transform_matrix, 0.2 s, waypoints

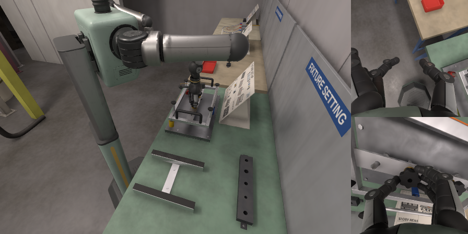R 422 -166 138, 3 -1 -100, 51 86 1, 44, tips 0 -30 144, 23 19 145, 0 32 147, -23 24 146. L 528 337 243, 57 14 -81, 26 -96 2, 44, tips 0 31 145, 23 -102 129, 0 -30 147, -23 -100 132. Base. Camera -150 -821 772, 41 63 -66, 83 -56 -2
right matrix: -0.858 0.513 0.027 0.422 0.513 0.858 -0.007 -0.166 -0.027 0.008 -1.000 0.138; gripper: 0.044; thumb: 0.000 -0.030 0.144; index: 0.023 0.019 0.145; middle: 0.000 0.032 0.147; ring: -0.023 0.024 0.146
left matrix: 0.779 0.264 0.568 0.528 0.224 -0.964 0.140 0.337 0.585 0.018 -0.811 0.243; gripper: 0.044; thumb: 0.000 0.031 0.145; index: 0.023 -0.102 0.129; middle: 0.000 -0.030 0.147; ring: -0.023 -0.100 0.132
base: 0.000 0.000 0.000

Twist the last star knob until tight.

right matrix: -0.855 0.518 0.030 0.423 0.518 0.856 -0.006 -0.165 -0.029 0.011 -1.000 0.138; gripper: 0.057; thumb: 0.000 -0.038 0.144; index: 0.023 0.035 0.146; middle: 0.000 0.040 0.147; ring: -0.023 0.034 0.147
left matrix: 0.780 0.264 0.568 0.528 0.225 -0.964 0.139 0.337 0.584 0.019 -0.811 0.243; ring: -0.023 -0.104 0.128
base: 0.000 0.000 -0.001
